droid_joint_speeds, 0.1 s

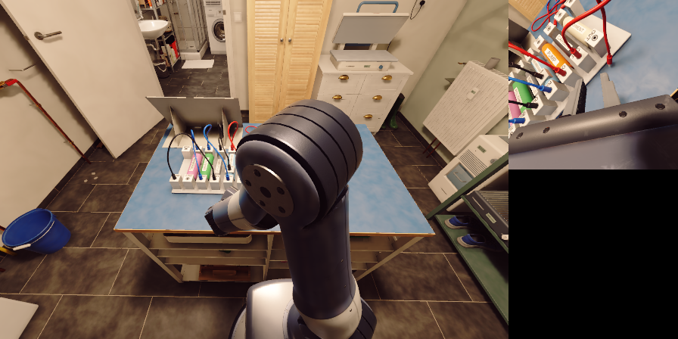R joints -50 29 118 -81 49 -27, 421 176 119, 74 -27 -61, -49 -84 -22, 25. Torso joints 517. Base. Camera 19 155 692, 68 1 -74, 2 -100 0

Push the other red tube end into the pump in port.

[0.47, 0.46, 0.25, -1.42, -0.25, 1.30, 0.77, 0.000, 0.000, 0.000, 0.00]
